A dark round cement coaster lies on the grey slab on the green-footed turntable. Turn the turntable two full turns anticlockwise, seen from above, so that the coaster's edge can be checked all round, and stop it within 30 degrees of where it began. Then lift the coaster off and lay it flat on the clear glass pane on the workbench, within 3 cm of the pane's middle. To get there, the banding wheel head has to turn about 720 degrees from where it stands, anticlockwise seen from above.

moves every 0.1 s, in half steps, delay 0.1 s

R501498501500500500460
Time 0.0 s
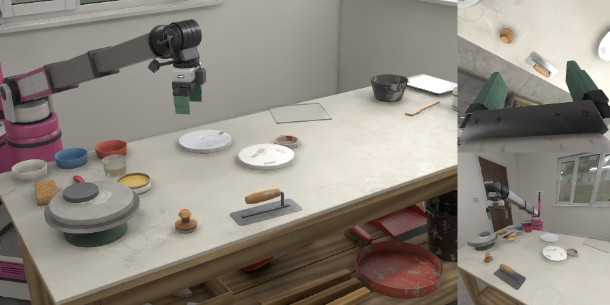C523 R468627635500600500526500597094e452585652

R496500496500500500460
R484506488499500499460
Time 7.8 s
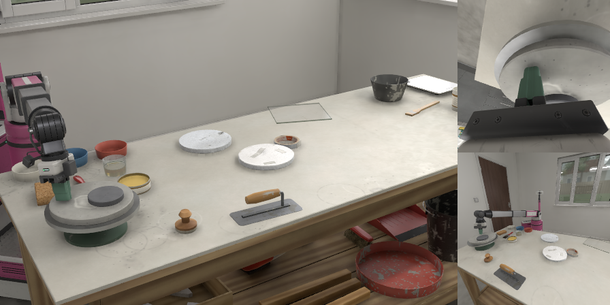C523 R384678603509598485528512595000e370633633

R535502435
R548502444
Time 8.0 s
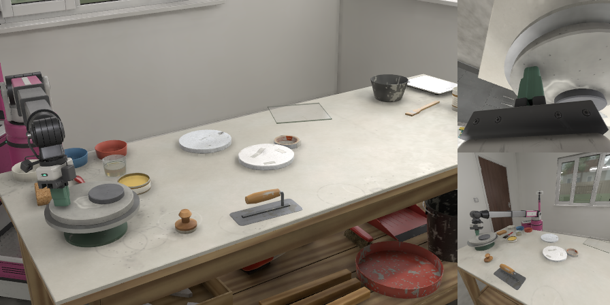C523 R386678596509599485528512595000e372633626

R560502452
R569504466
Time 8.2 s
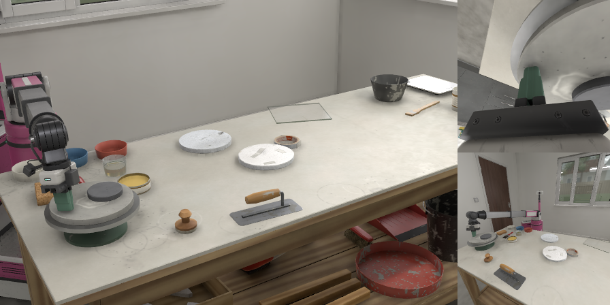C523 R390678589509599485528512595000e376633619

R576504480
R578504498
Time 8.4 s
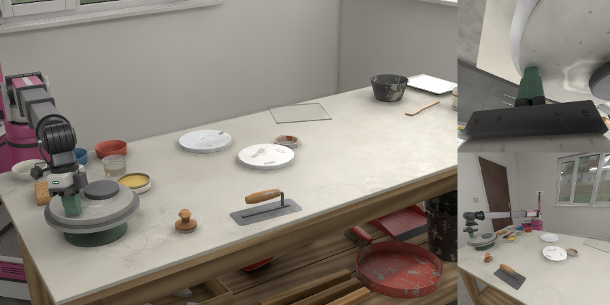C523 R397678585508599485528512595000e382633615

R578502512
R575502528
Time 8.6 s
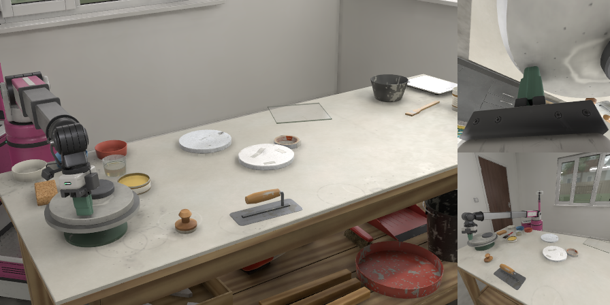C523 R405678584508598485528512595000e390633614

R568502541
R556502554
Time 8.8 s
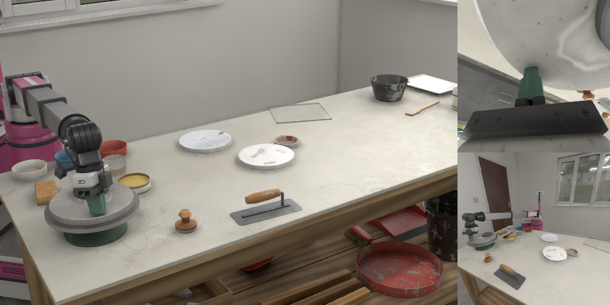C523 R412678586509598485528512595000e397633615

R545502563
R531502569
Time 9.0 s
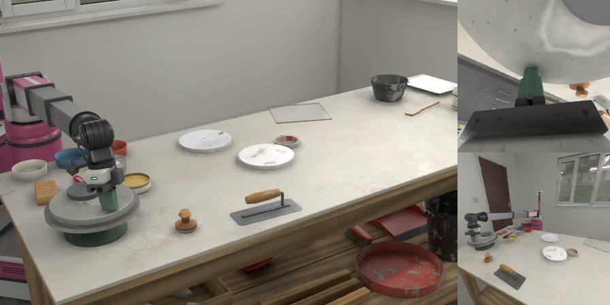C523 R419678591509598485528512595000e402633620

R520502576
R505502578
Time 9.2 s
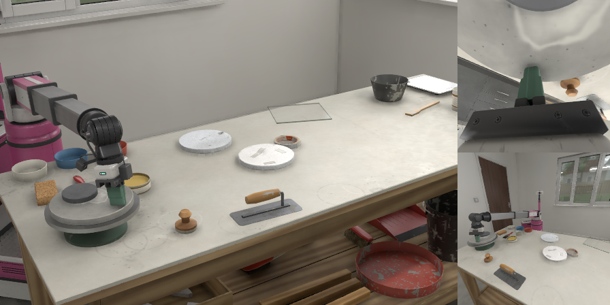C523 R422678598509598485528512595000e405633627

R491502578
R476502573
